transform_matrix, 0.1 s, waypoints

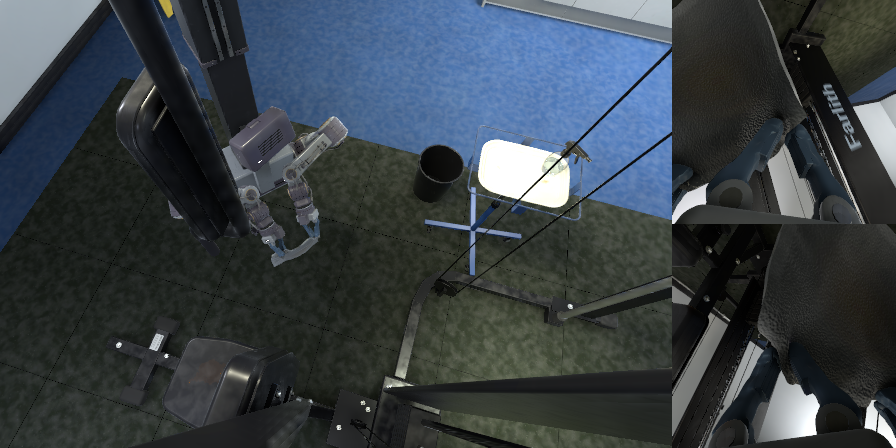R 381 -80 188, 71 6 -70, -53 71 -47, 4. L 381 59 188, 71 -6 -70, 52 71 47, 4. Base. Camera 869 -194 1526, -33 23 -92, 53 85 3
right matrix: -0.465 -0.527 0.712 0.381 -0.703 0.708 0.065 -0.080 -0.538 -0.470 -0.699 0.188; gripper: 0.004
left matrix: -0.468 0.524 0.711 0.381 0.703 0.709 -0.059 0.059 -0.535 0.473 -0.700 0.188; gripper: 0.004
base: 0.000 0.000 0.000

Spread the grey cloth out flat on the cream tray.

right matrix: -0.461 -0.526 0.715 0.382 -0.705 0.706 0.065 -0.078 -0.539 -0.474 -0.696 0.188; gripper: 0.005
left matrix: -0.466 0.522 0.714 0.382 0.704 0.708 -0.058 0.061 -0.536 0.476 -0.697 0.188; gripper: 0.006
base: 0.025 0.042 0.086
